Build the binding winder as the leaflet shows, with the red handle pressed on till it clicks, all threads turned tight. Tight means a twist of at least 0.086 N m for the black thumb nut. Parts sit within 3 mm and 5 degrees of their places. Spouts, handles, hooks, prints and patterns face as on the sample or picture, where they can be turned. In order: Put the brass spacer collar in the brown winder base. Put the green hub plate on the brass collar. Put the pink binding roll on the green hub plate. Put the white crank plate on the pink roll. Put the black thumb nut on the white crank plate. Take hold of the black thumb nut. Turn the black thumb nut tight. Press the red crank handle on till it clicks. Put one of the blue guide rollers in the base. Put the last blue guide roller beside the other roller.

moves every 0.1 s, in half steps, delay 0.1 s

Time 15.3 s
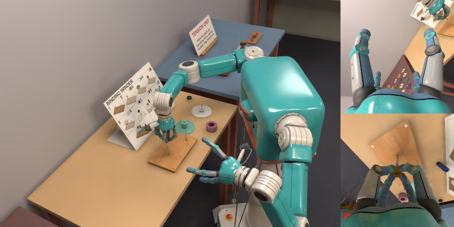C539 R478778546501600500519500598015t500487623i514500623m500515623r486500623e508732611 L512709445422509562562525574126t500573623i573500623m500427623r427500623e583770418

hold
R502500501
R502504501
R502506501
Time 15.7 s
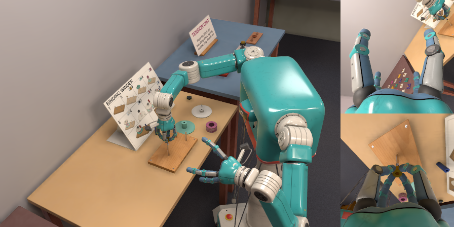C539 R478778546500600500519500598015t500487623i514500623m500515623r486500623e508732612 L512709445422509562562525574126t500573623i573500623m500427623r427500623e583770418

R503506499
R503506499
R502508501501500498500
R502508501
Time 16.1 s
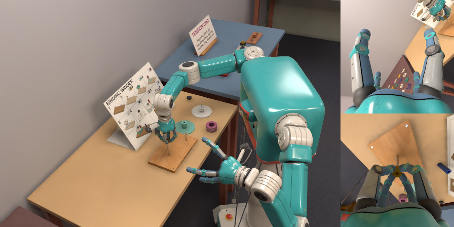C539 R479780546500600500519500598015t500487623i514500623m500515623r486500623e508733612 L512709445422509562562525574126t500573623i573500623m500427623r427500623e583770418

R502508501
R502506501
R502508501
R502508501
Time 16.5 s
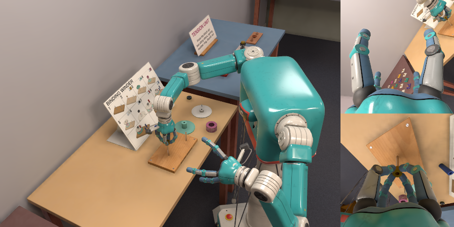C539 R479782546501600500519500598015t500486623i514500623m500515623r486500623e508734611 L512709445422509562562525574126t500573623i573500623m500427623r427500623e583770418

R502508501
R502508501
R502508501
R502504501
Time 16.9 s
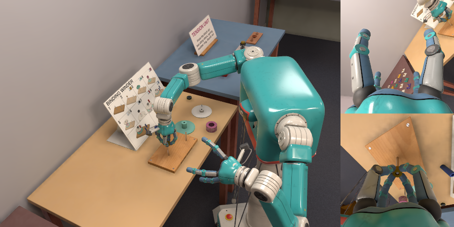C539 R479785546501600500519500598015t500486623i514500623m500515623r486500623e508735611 L512709445422509562562525574126t500573623i573500623m500427623r427500623e583770418

hold
hold
R502518501
R502536501
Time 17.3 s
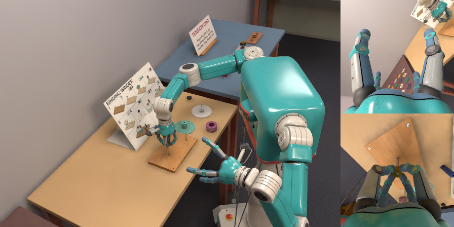C539 R479785546501600500519500598015t500487623i514500623m500515623r486500623e508735611 L512709445422509562562525574126t500573623i573500623m500427623r427500623e583770418

R502542501
R502540501
R502540501
R502540501
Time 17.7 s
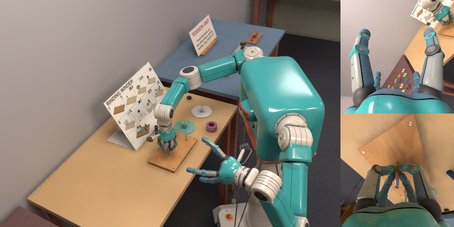C539 R479795546501600500519500598015t500487623i514500623m500515623r486500623e509740611 L512709445422509562562525574126t500573623i573500623m500427623r427500623e583770418

R502532501
R502520501
R502508501
hold
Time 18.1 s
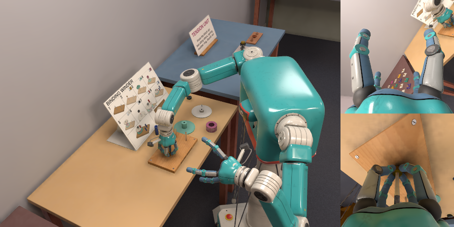C539 R479801546501600500519500598015t500486623i514500623m500515623r486500623e510743611 L512709445422509562562525574126t500573623i573500623m500427623r427500623e583770418

hold
hold
R502498501t500505498i493500497m500493497r507500497
R502500501t500499500i499500500m500499500r501500500
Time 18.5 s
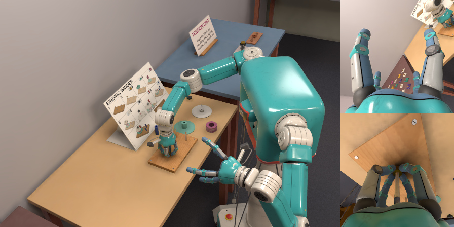C539 R479801546501600500519500598015t500486623i514500623m500515623r486500623e510744611 L512709445422509562562525574126t500573623i573500623m500427623r427500623e583770418

R502498501t500499500i501500500m500501500r499500500
R502492501t500498500i503500500m500503500r497500500
R502472501t500497499i504500499m500504499r496500499
R502446501t500492500i507500500m500507500r493500500
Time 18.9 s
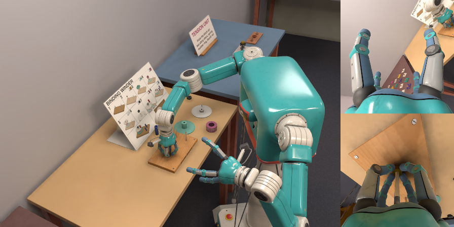C539 R479801546501600500519500598020t500484623i517500623m500517623r484500623e510744611 L512709445422509562562525574126t500573623i573500623m500427623r427500623e583770418

R502420501t500493500m500506500
R503408499e494462500
R503420499
R502444501r499500500
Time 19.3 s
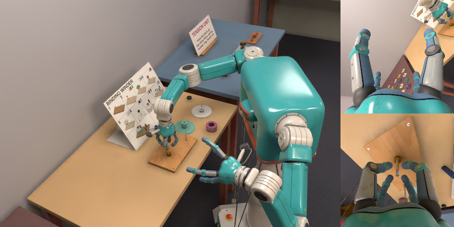C539 R479784546501600500519500598033t500477623i523500624m500523623r477500623e508737612 L512709445422509562562525574126t500573623i573500623m500427623r427500623e583770418

R500468500
R500488500
hold
hold
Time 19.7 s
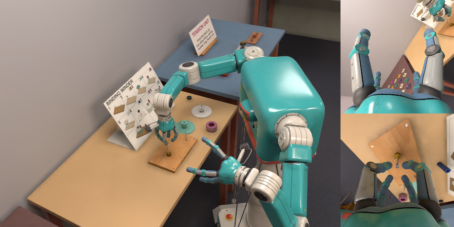C539 R479779546501600500519500598033t500476623i523500624m500523623r477500623e508733611 L512709445422509562562525574126t500573623i573500623m500427623r427500623e583770418

hold
R506478507499502504500t500496500i504500500m500504500r496500500
R510462517497506507500t500490500i510500500m500510500r490500500
R519476540493510512500
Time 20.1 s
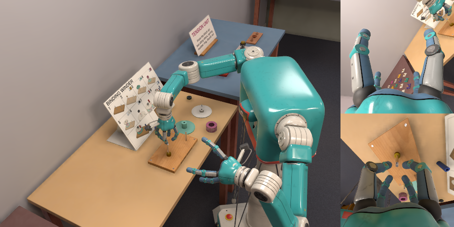C539 R479777547499600499520501598037t500474623i525500624m500525623r475500623e508732612 L512709445422509562562525574126t500573623i573500623m500427623r427500623e583770418

R529504563492512514500
R538522582494514515500
R544528591494514515500
R547532594493514517500
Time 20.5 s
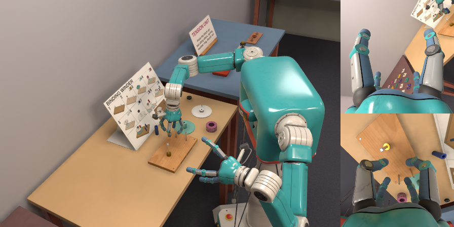C539 R485778561489599495529508595053t500467623i533500624m500533623r467500623e508735630 L512709445422509562562525574126t500573623i573500623m500427623r427500623e583770418

R546532596493514517500
R546530596493514517500
R545530593493514517500
R544530591494514515500
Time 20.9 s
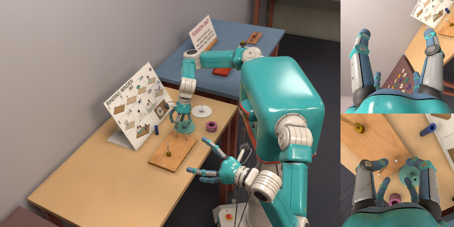C539 R494785581475596491537518591053t500467623i533500624m500533623r467500624e515741655 L512709445422509562562525574126t500573623i573500623m500427623r427500623e583770418

R541528585495512513500
R532520566496510511500
R523514544497506507500
R513506522499504504500
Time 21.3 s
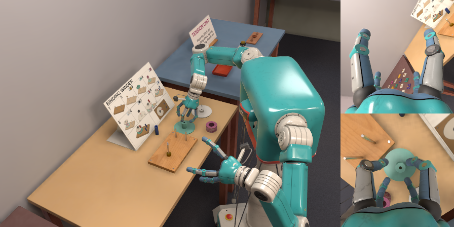C539 R501791598465593489543526587053t500467623i533500624m500533623r467500623e527743674 L512709445422509562562525574126t500573623i573500623m500427623r427500623e583770418

hold
R500498500
hold
R499500497t500504500i495500500m500496500r505500500
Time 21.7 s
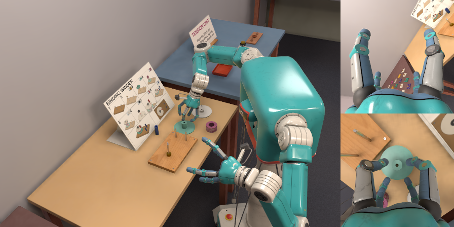C539 R502791599464593489544527586053t500467623i533500624m500533623r467500624e530744677 L512709445422509562562525574126t500573623i573500623m500427623r427500623e583770418

R491512496t500505500i494500500m500495500r506500500
R483526493t500505500i494500500m500495500r506500500
R487532495t500505500i494500500m500495500r506500500
R496532499t500505500i494500500m500495500r506500500
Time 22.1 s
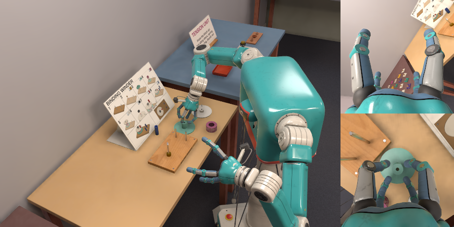C539 R500795598465593489544526586043t500472623i527500624m500528623r473500624e530745676 L512709445422509562562525574126t500573623i573500623m500427623r427500623e583770418

R502532501t500505500i494500500m500495500r506500500
R500528500t500505500i494500500m500495500r506500500
R500516500t500505500i494500500m500495500r506500500
R502504501500498500500t500505500i493500499m500495500r506500499
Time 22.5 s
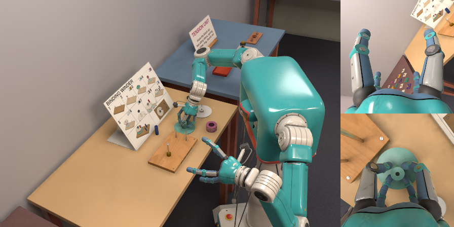C539 R499802598465593489544526586031t500478623i521500624m500523623r479500624e531750675 L512709445422509562562525574126t500573623i573500623m500427623r427500623e583770418

Rt500505500i498500499m500495500r501500499
Rt500505500m500499500
Rt500503499i492500497m500494498r507500498
Rt500507496i485500494m500488494r514500494
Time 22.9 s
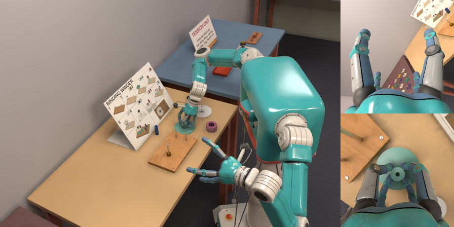C539 R499802598465593489543527586025t500482624i520500624m500521624r480500623e531750676 L512709445422509562562525574126t500573623i573500623m500427623r427500623e583770418

Rt500511494i480500491m500482491r519500491
Rt500511494i481500490
hold
hold
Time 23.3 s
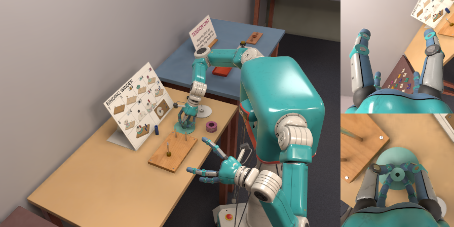C539 R499802598465593489543526586023t500483623i518500623m500519623r482500623e531750676 L512709445422509562562525574126t500573623i573500623m500427623r427500623e583770418

R501476498500498500500t500510495i482500491
R501450498500496500500
R497424490500492500500
R493410480500488500500
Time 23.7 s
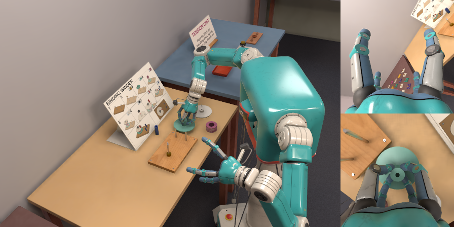C539 R499796598465593489541526587023t500483623i518500623m500519623r482500623e530747676 L512709445422509562562525574126t500573623i573500623m500427623r427500623e583770418

R485414455500486500500
R475428432500484500500
R469450416500484500500
R465466409500486500500
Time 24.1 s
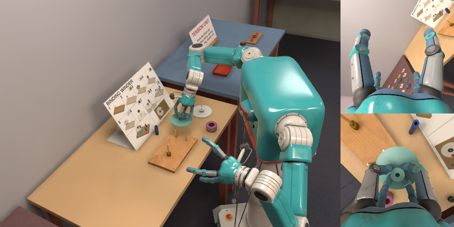C539 R495779587467593485531526591023t500483623i518500623m500519623r482500623e522739668 L512709445422509562562525574126t500573623i573500623m500427623r427500623e583770418

R464476406500488500500
R462476405500488500500
R462476405500488500500
R464478406500486500500
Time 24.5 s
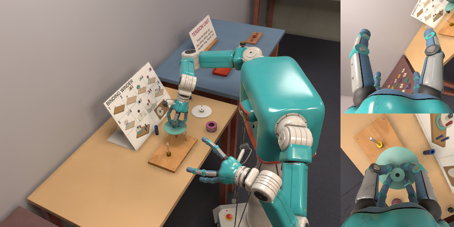C539 R487775566469593482523526594023t500483623i518500623m500519623r482500623e512737650 L512709445422509562562525574126t500573623i573500623m500427623r427500623e583770418

R465484409500486500500
R469490416500486500500
R479506444499490502500
R490520472499494502500
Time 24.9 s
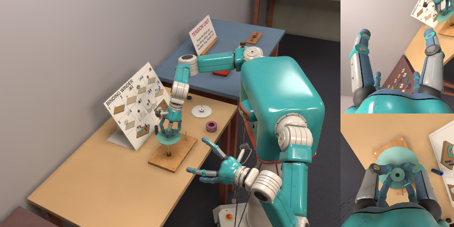C539 R480772548471594480513525596023t500483623i518500623m500519623r482500623e508734631 L512709445422509562562525574126t500573623i573500623m500427623r427500623e583770418

R497518492
hold
hold
hold
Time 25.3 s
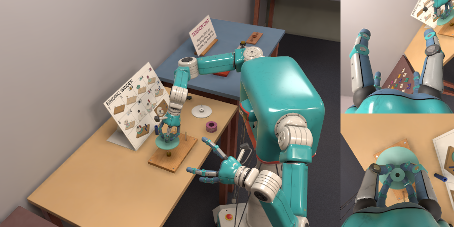C539 R479776546471593479511525596023t500483623i518500623m500519623r482500623e508736627 L512709445422509562562525574126t500573623i573500623m500427623r427500623e583770418

hold
hold
R500500500501500498500
R500504500502500494500
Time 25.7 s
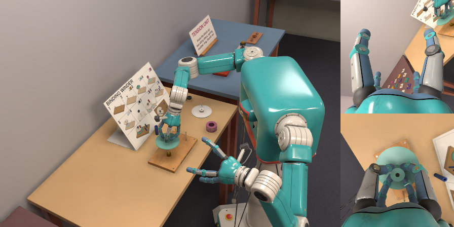C539 R479776546471593479512525596023t500483623i518500623m500519623r482500623e508736628 L512709445422509562562525574126t500573623i573500623m500427623r427500623e583770418

R500506500504500495500
R500506500503500497500
R503506499i482501492m499483492r518501492
R503508499501500498500i482501492m499483492r518501492
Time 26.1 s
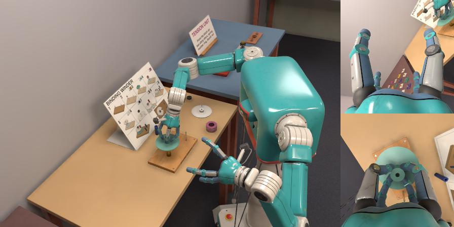C539 R479778546474595481512523597023t500483623i518500623m500519623r482500623e508736626 L512709445422509562562525574126t500573623i573500623m500427623r427500623e583770418

R502508501i482501492m499483492r518501492
R502508501i482501491m499483492r518501491
R502508501i482501491m499483492r518501491
R502508501i482501491m499483492r518501491
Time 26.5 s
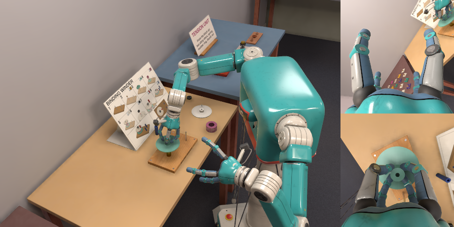C539 R479780546475595481512522597023t500483623i518500624m500519623r482500623e508737626 L512709445422509562562525574126t500573623i573500623m500427623r427500623e583770418

R502508501i482502491m499483492r517502491
R502508501i482502491m499483492r517502491
R502506501i482502491m499483492r517502492
Ri482502491m499483492r517502492
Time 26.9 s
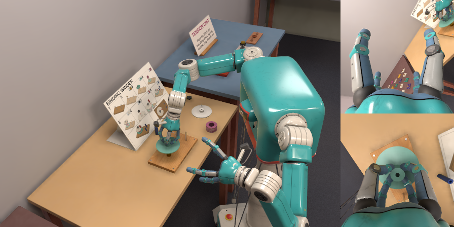C539 R479782546475595481512522597023t500483623i518500624m500519623r482500623e508738626 L512709445422509562562525574126t500573623i573500623m500427623r427500623e583770418

Ri482502491m499483492r517502492
Ri482502491m499483492r517502491
Ri482502491m499483492r518502491
R503506499i482502491m499483492r518502491
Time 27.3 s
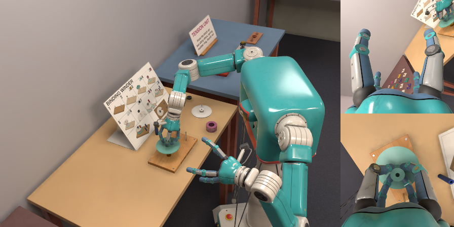C539 R479783546475595481512522597023t500483623i518500624m500519623r482500623e508739626 L512709445422509562562525574126t500573623i573500623m500427623r427500623e583770418

R503522499i482502491m499483491r517502491
R500538500i482502491m499483491r517502491
R500544500i482502491m499483491r518502491
R502540501i482502491m499483492r517502492
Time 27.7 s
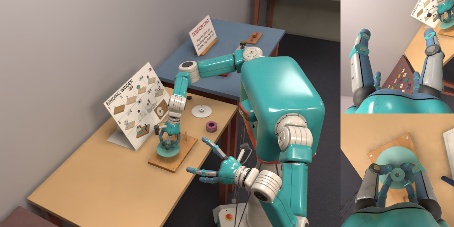C539 R479789546475595481512522597023t500483623i518500624m500519623r482500623e508741626 L512709445422509562562525574126t500573623i573500623m500427623r427500623e583770418

R502530501i482502491m499483492r517502492
R502518501i482502491m499483492r517502492
Ri482502491m499483491r518502491
Ri482502491m499483491r518502491
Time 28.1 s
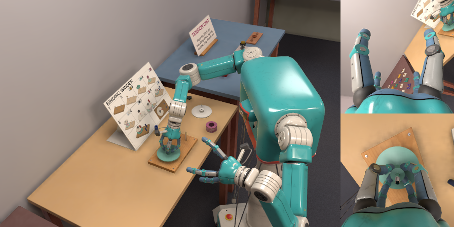C539 R479795546475595481512522597023t500483623i518500624m500519623r482500623e509745626 L512709445422509562562525574126t500573623i573500623m500427623r427500623e583770418

Ri482502491m499483491r517502491
Ri482502491m499483492r517502492
R502498501t500505497i491501496m499491496r509501496
R500500500t500499500i499500500m500499500r501500500
Rt500499500i501500500m500501500r499500500
R502498501t500498500i502500500m500503500r497500500
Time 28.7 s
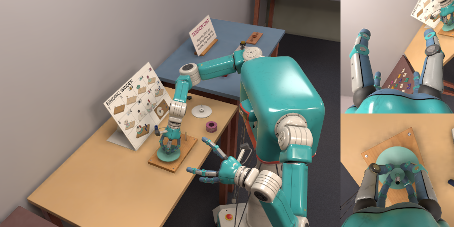C539 R479795546475595481512522597024t500482623i518500624m500520623r481500624e509745626 L512709445422509562562525574126t500573623i573500623m500427623r427500623e583770418

R502486501t500497500i503500500m500504500r496500500
R502468501t500492500i509500499m500508500r492500500
R503448499t500492500i509500499r492500500
R502432501t500494500
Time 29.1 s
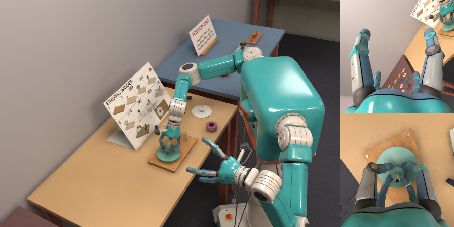C539 R479792546475595481512522597033t500478623i522500624m500524623r477500624e509744626 L512709445422509562562525574126t500573623i573500623m500427623r427500623e583770418

R500430500i503500500
R500446500
R502466501
hold
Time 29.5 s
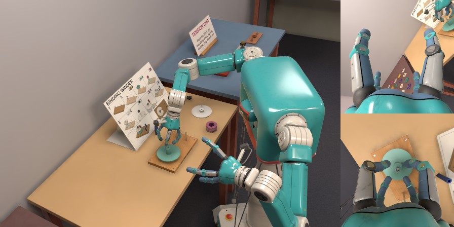C539 R479780546474595481512522597044t500472623i529500623m500529623r471500624e508737626 L512709445422509562562525574126t500573623i573500623m500427623r427500623e583770418

hold
hold
hold
R509496521500504500500 L500510522500504494500t500496500i496500500m500504500r504500500
R518496548501508498500 L496522548503506488500t500488500i488500500m500512500r512500500
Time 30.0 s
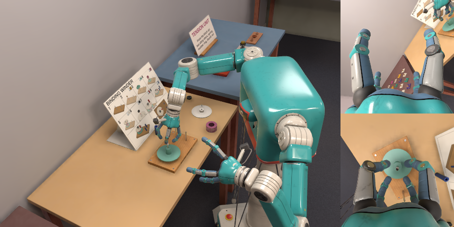C539 R479778546475595481512522597044t500472623i529500623m500529623r471500624e508736626 L512709445422509562562525574126t500573623i573500623m500427623r427500623e583770418

R525494577503512499500 L493534572503508482500t500488500i488500500m500512500r512500500
R530492592503516497500 L492542590503512477500t500490500i489500500m500511500r511500500
R534492600503518497500 L491548598501512475500t500494500i489500500m500511500r511500500
R536494603503518497500 L490550600500510472500t500495500i489500500m500511500r511500500
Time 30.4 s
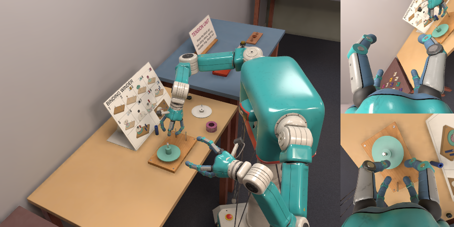C539 R483777560474595485521521596044t500472623i529500623m500529623r471500624e509736639 L510717459428517567569516570106t500560623i560500623m500440623r440500623e583771419

R538494605503518497500 L492548600500508472500t500495500i489500500m500511500r511500500
R536492605503518497500 L492548600498508471500t500494500i496500500m500504500r504500500
R535494602504518495500 L494550601498506471500t500493500i496500500m500504500r504500500
R535494602504516495500 L497550600497506471500t500501500i495500500m500505500r505500500
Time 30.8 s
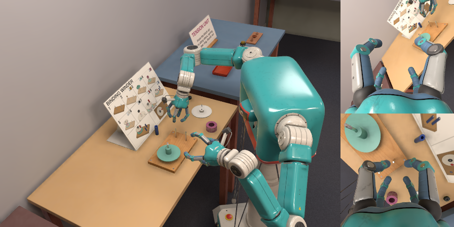C539 R491776583474596490534518592044t500472623i529500623m500529623r471500624e516735659 L508728481438531572575500566087t500553624i548500624m500452624r452500624e578769419

R536492605503516497500 L499550599495504470500t500489499i477500496m500523496r523500496e439482512
R536492605503518497500 L503550600495502470500t500497500i500500499m500500499r500500499e428486523
R536494605503518497500 L508550600495500470500t500496500i499500500m500501500r501500500e425490532
R535494602503518497500 L510550599492498471500t500501500i511500501m500489501r489500501e418492545
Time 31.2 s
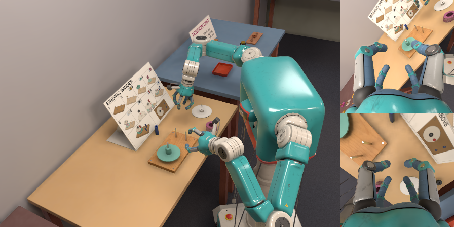C539 R498775606476597496546515587044t500472623i529500623m500529623r471500624e529731678 L507740503448546572575485564067t500545623i536500622m500464622r464500622e566765421

R536492603503518497500 L514550600492496471500
R536492605503518497500 L516552601490496470500i505500500m500495500r495500500
R536492605504518495500 L521552599490494472500
R534492604504518495500 L523550598489492474500
